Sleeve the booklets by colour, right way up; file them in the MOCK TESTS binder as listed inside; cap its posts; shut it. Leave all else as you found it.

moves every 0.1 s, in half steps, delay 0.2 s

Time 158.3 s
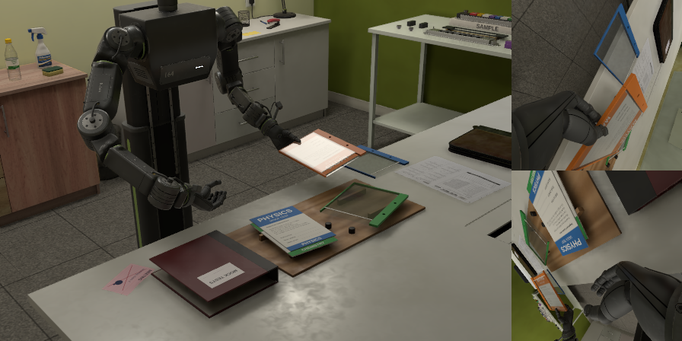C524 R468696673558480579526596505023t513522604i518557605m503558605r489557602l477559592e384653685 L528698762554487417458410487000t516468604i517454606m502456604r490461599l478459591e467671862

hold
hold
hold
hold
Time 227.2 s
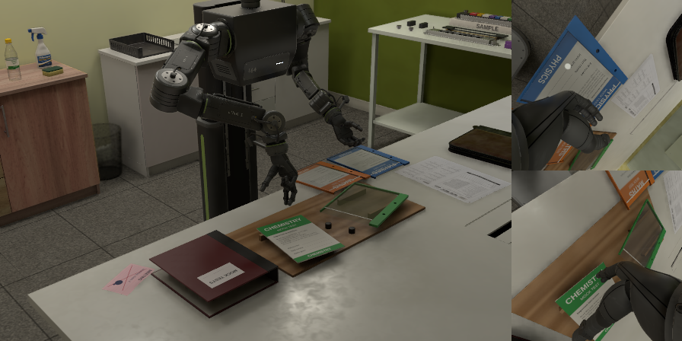C524 R507697663468573439572561534081t512489603i520589604m506589605r492534555l482533550e437624681 L582698778556487418483402504022t513478604i518443605m504443605r489443602l477441592e530660881

R505498491503532487500e503500500
R508498491503532487500e503502500
R508498491503532487500e503504500
R508496491503532487500
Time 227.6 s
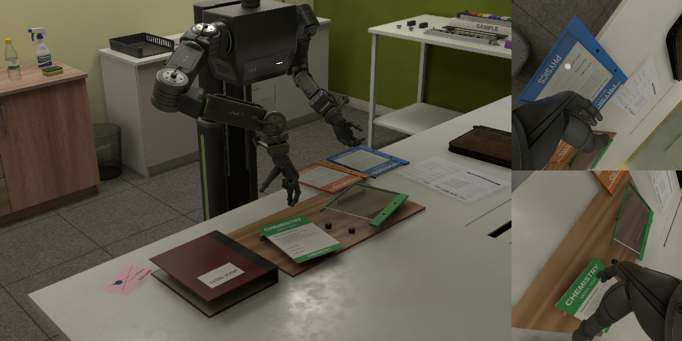C524 R508697661461577450583554517081t512489603i520589604m506589605r492534555l482533550e438625681 L582698778556487418483402504022t513478604i518443605m504443605r489443602l477441592e530660881

R505496491503532487500
R505496491503532487500
R505498491503532487500
R506496490503532487500
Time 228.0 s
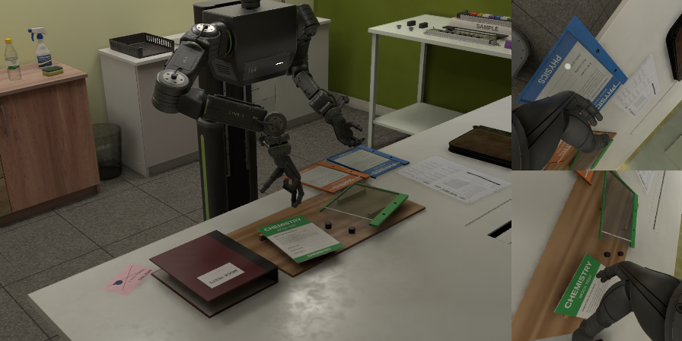C524 R509697660458581458588547503081t512489603i520589604m506589605r492534555l482533550e438625681 L582698778556487418483402504022t513478604i518443605m504443605r489443602l477441592e530660881

R505498491503532487500
R505498491503530487500
R505498491503530487500
R506496490503532487500
